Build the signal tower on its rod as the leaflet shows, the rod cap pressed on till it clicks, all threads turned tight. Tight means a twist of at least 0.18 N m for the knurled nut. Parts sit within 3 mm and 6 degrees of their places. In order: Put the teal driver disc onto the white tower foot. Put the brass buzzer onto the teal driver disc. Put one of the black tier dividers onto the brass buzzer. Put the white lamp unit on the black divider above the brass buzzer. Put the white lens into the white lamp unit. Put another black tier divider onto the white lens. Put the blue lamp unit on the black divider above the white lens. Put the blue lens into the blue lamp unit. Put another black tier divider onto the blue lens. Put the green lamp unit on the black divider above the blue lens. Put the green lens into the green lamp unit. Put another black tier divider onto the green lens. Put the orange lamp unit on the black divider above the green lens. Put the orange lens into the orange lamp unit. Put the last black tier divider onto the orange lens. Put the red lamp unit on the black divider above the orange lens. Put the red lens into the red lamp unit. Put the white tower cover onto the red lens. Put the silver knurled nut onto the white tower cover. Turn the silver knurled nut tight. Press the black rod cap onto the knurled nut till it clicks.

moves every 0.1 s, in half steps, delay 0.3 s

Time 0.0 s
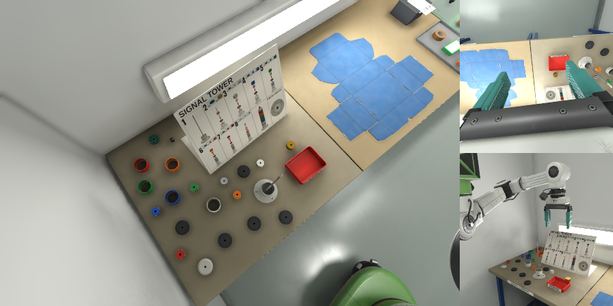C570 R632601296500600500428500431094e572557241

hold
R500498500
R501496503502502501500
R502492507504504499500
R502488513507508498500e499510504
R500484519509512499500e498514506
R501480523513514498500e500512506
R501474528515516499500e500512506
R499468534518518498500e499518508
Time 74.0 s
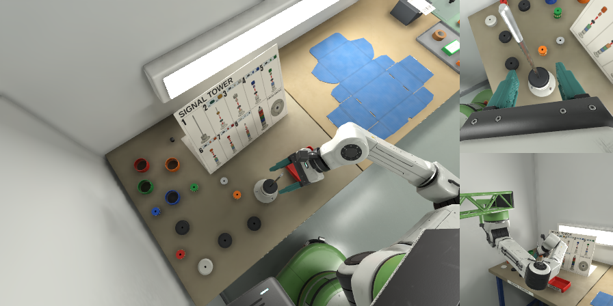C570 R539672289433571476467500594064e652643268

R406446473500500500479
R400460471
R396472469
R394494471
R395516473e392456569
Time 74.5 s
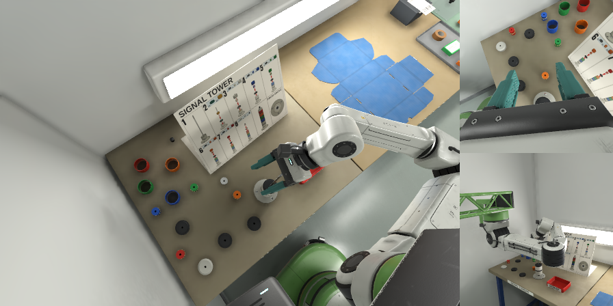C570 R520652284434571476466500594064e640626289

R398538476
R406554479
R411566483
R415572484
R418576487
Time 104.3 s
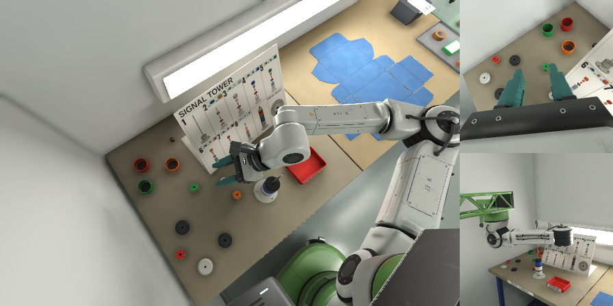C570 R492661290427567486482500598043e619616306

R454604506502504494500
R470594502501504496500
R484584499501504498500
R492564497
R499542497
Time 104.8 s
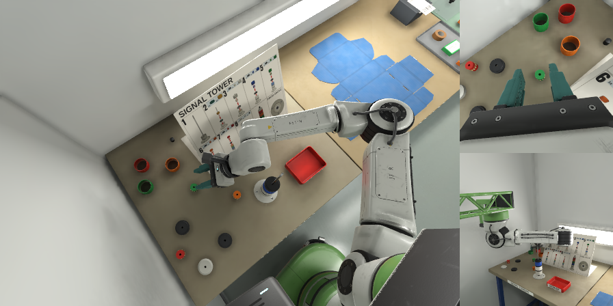C570 R476686292429570489485500599043e598625315

R503520499
hold
hold
hold
hold
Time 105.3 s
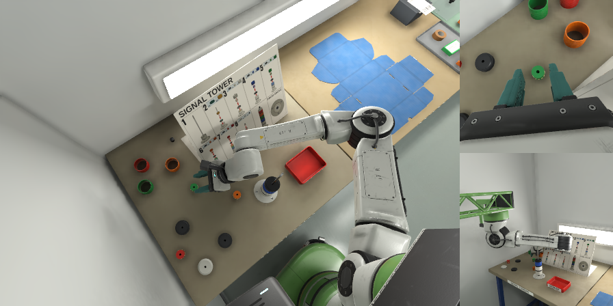C570 R475698291430570490486500599043e594634316

R500498500
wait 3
R492514499
R484530497501500498500
R476542496
R476544496
R480536497
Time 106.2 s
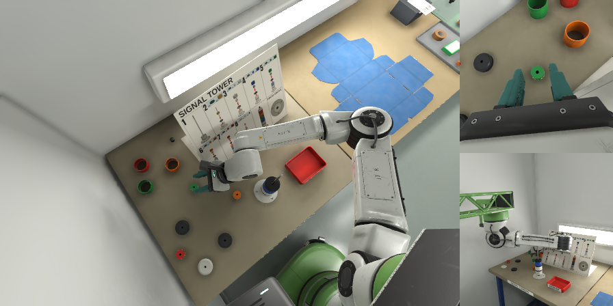C570 R474700291430571490487500599043e593635316

R488524498500502500479
R494510498
R498504499
hold
R500500500
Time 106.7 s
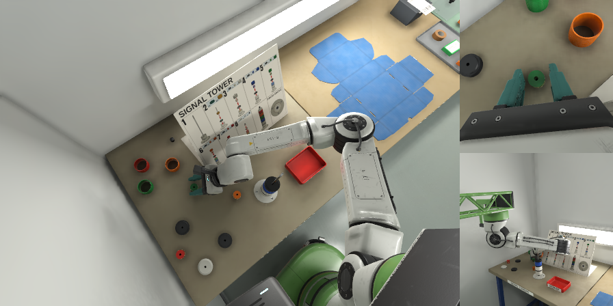C570 R469709291430571491487500599043e587642316

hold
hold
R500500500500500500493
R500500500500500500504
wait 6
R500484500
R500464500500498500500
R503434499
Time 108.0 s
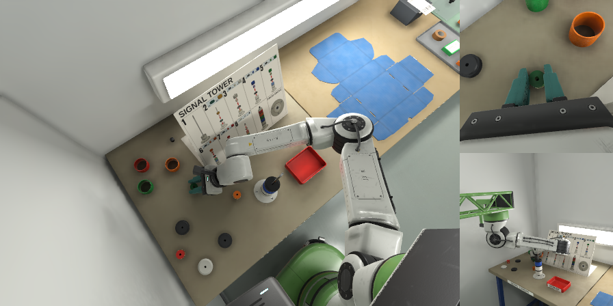C570 R469709291430571491487500599027e586643315

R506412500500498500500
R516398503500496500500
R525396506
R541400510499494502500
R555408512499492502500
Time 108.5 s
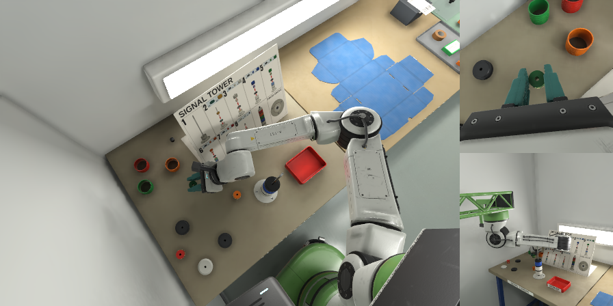C570 R470697291430571490486500599028e588635317

R568414512500490500500
R573420510500490500500
R576422506500490500500
R577424503498490499500
R580424495498492499500
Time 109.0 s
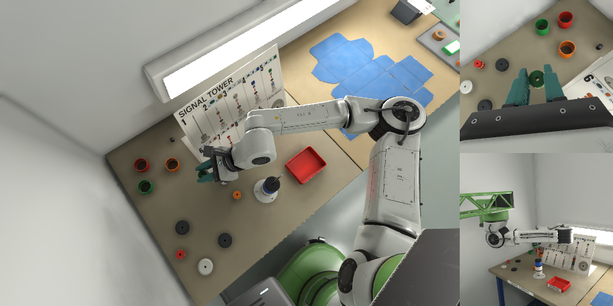C570 R482672293431571487481500598027e603620314

R582426489500492500500
R583430486500492500500
R586436482500494500500
R590446482498494499500
R595458481498494499500
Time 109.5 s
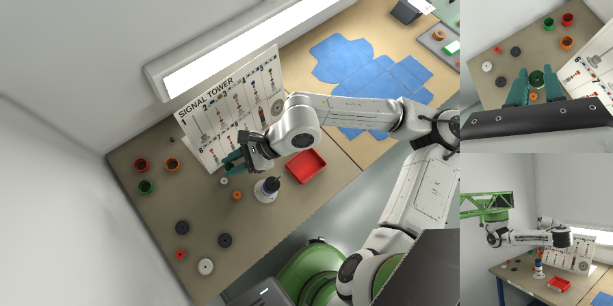C570 R503651293432571481473500596027e625616302

R592476484
R582492489500496500500
R559504494
R539508498
R519508500
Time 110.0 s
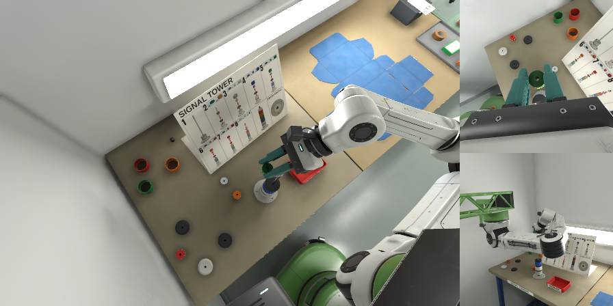C570 R526638288433571478468500595027e644618285

hold
hold
hold
R500504500
R500510500500498500500
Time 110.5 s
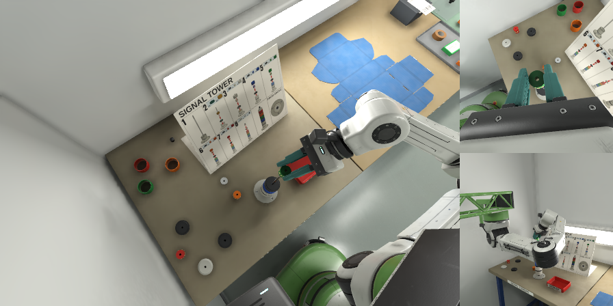C570 R536640287434571477467500594027e650623277

R500514500
R500516500e501504498
R500518500
R502526501
R500542500
